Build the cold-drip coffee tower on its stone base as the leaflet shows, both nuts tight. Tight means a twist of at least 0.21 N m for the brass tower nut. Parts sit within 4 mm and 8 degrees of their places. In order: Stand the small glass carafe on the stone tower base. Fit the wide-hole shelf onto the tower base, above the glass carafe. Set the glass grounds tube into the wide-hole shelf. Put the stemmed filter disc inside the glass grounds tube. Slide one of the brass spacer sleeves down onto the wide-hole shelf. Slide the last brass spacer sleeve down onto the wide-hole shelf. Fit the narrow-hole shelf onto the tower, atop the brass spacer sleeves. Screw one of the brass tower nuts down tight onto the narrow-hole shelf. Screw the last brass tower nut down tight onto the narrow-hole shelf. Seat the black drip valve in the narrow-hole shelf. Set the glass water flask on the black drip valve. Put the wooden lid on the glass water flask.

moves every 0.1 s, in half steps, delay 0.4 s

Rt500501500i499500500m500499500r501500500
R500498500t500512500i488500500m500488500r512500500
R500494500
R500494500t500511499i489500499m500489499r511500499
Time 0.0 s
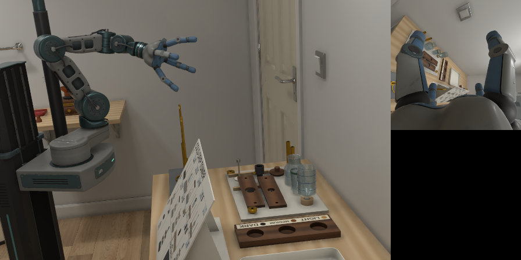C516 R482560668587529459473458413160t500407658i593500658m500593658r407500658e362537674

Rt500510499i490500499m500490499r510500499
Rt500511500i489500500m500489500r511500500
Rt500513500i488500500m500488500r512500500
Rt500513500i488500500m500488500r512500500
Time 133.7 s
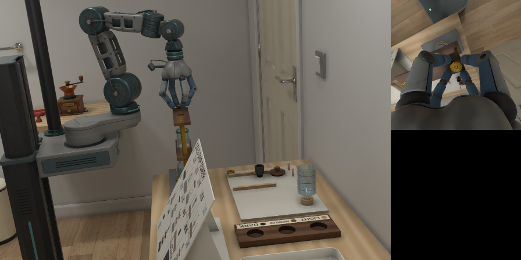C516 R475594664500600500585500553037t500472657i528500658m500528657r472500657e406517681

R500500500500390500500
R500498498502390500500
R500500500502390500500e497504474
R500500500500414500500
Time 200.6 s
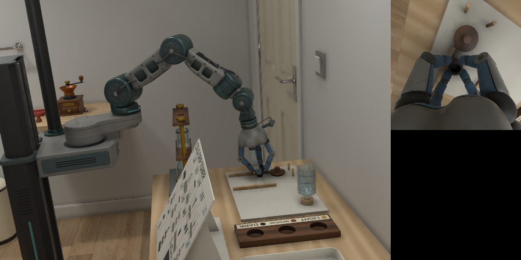C516 R542655647517598505477509403031t500475658i525500658m500524658r474500658e477545658

R492464500
R478452497500502500500
R460438497500508500500
R446424494500512500500
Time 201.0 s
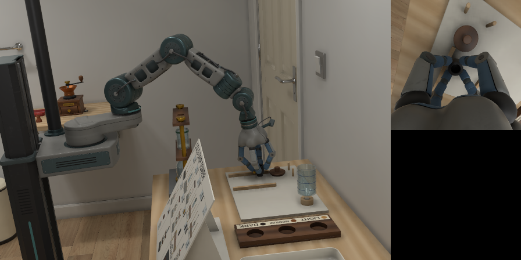C516 R542654647517598505477509403029t500476657i523500657m500523657r475500657e477545658

R438412494500514500500
R434408494500514502500
R432408496500516502500
R434408496500516502500
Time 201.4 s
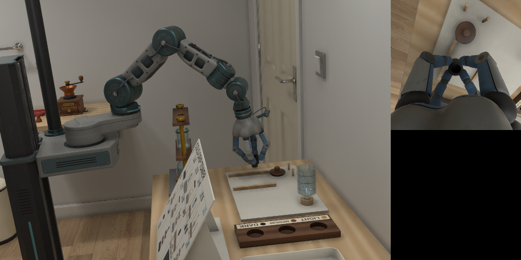C516 R536643646518598504473509404029t500476657i523500657m500523657r476500657e471538660

R436408498500516502500
R436408498502516502500
R434408498502516502500
R434408496500516502500
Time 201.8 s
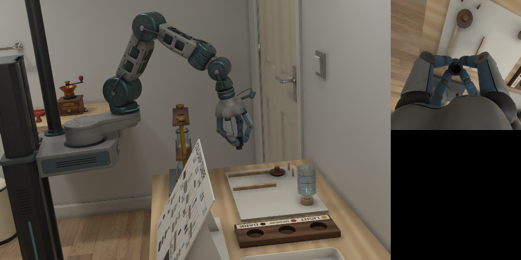C516 R523624645519598502463509407029t500476657i523500657m500523657r476500657e455525665

R432410496500516502500
R426416498500516502500
R418426496500518502500
R408440495500518502500
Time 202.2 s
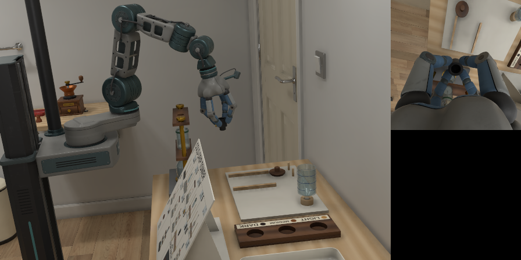C516 R509605645519598500453510412029t500476657i523500657m500523657r476500657e438517671

R406460493502518502500
R410482491502516504500
R430500492500512504500
R458512495
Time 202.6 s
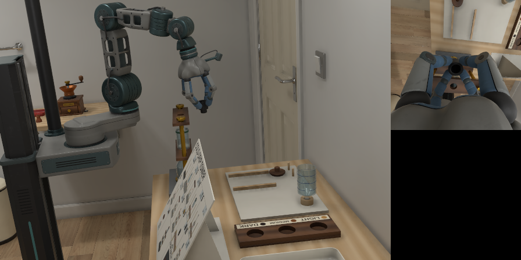C516 R493589644519598498443509419029t500476657i523500657m500523657r476500657e421514679

R482514497
hold
hold
hold
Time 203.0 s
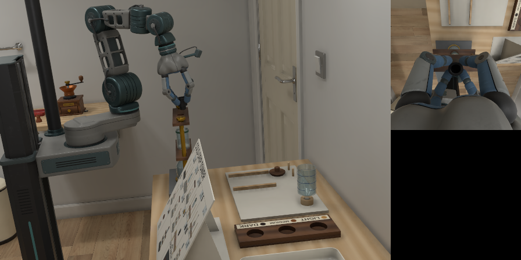C516 R477586643518598496435509425029t500476657i523500657m500523657r476500657e410516689

hold
hold
hold
hold
R500506498502498504500
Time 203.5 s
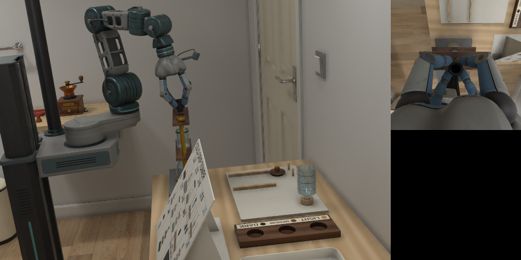C516 R476587643517598496435509425029t500476657i523500657m500523657r476500657e409517690

R500514496504498506500
R502518496
R500520498
R500518502
R500516502
R500512500
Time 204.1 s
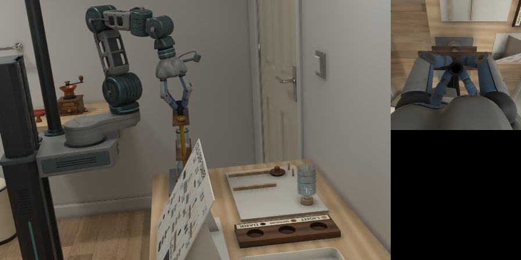C516 R476589642515599498435508424029t500476657i523500657m500523657r476500657e411516689

R500508500
R500504500
hold
hold
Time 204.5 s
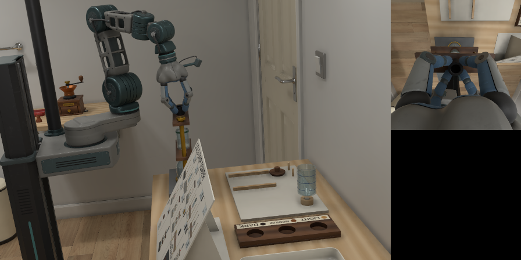C516 R476593642514599498435508424029t500476657i523500657m500523657r476500657e411516688

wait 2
Rt500504499i493500497m500492497r507500497
R500498500t500501500i499500500m500499500r499500500
Rt500498500i502500500m500502500r498500500
R500496500t500496500i504500500m500504500r496500500
R500486500t500493500i508500500m500508500r494500500
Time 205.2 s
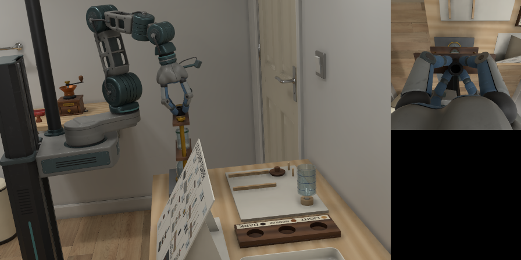C516 R476594642515599498435508424029t500476657i523500657m500523657r476500657e411516688

R500476500t500493500i508500500m500508500
R500468498t500496500i505500500m500505500
R500466498t500499500
R500478500
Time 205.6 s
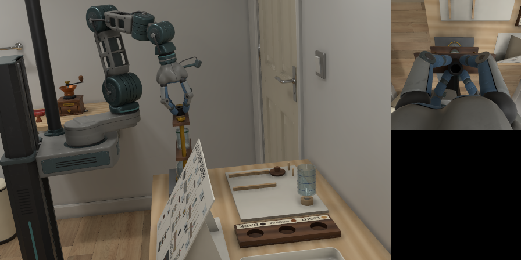C516 R476593642515599498435508424033t500473657i526500658m500526658r473500657e411516688

hold
hold
hold
hold
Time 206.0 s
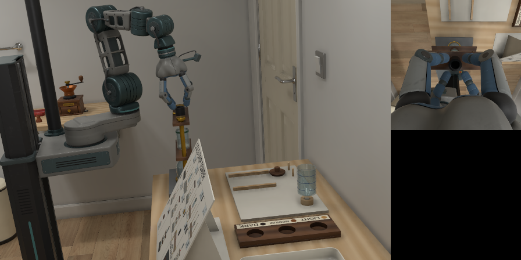C516 R476587642515599498435508424046t500467657i532500658m500532658r468500657e411516689

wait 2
R514488490t500488500i512500500m500512500r488500500
R533476479498502496500t500485500i515500500m500515500r485500500
R557474464498508488500
R575480454497512480500
R588496448495514474500
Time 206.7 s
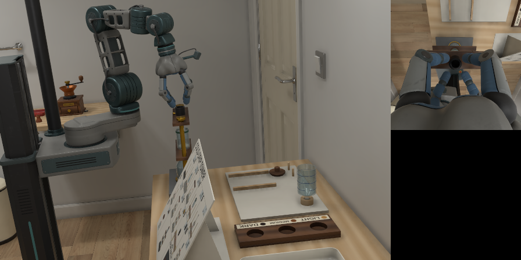C516 R476586642515599498435508424046t500467657i532500658m500532658r468500657e411516689

R592514445495516470500
R592532445495516472500
R588544446497514476500
R588552448498512484500
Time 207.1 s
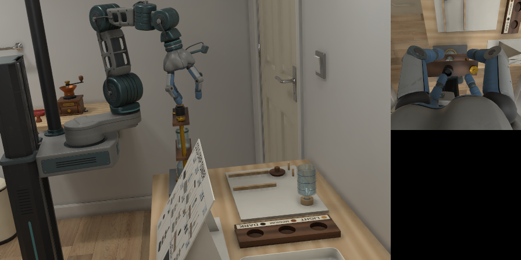C516 R487582636522598496432512427074t500453657i546500658m500546658r454500657e416515683

R586556448500512490500
R588556448500512494500
R588556448502512498500e584530442
R587554450502512500500
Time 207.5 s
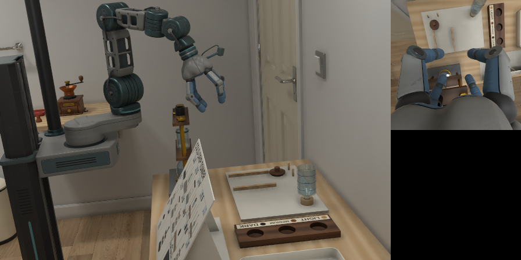C516 R506587624538592490428522434076t500452657i547500658m500547658r453500657e425514674

R589552451502510500500
R592548447502510498500
R592546447502510498500
R592546449502512496500
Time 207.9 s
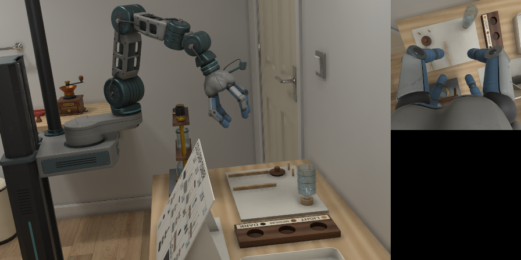C516 R524598613540591488423526441076t500452657i547500658m500547658r453500657e441518660

R593544449500510492500
R592544447500510490500
R590544449500510490500
R579540454498508492500
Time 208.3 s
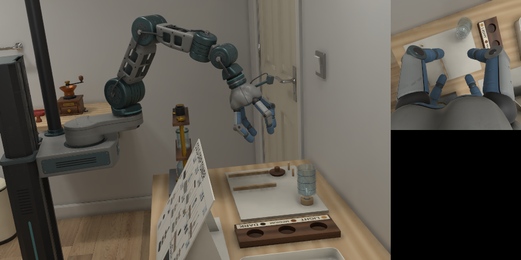C516 R543609603538592487419526448076t500452657i547500658m500547658r453500657e459528647

R565534464498504494500
R541528477
R518524489500502496500
R506514496
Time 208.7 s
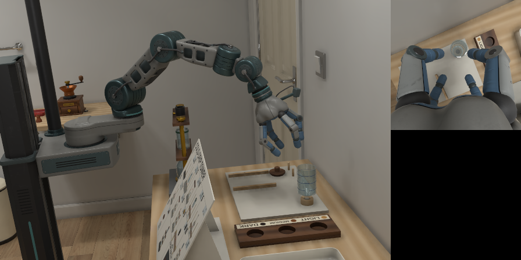C516 R562618592541590485417531454076t500452657i547500658m500547658r453500657e474542636

hold
hold
hold
hold
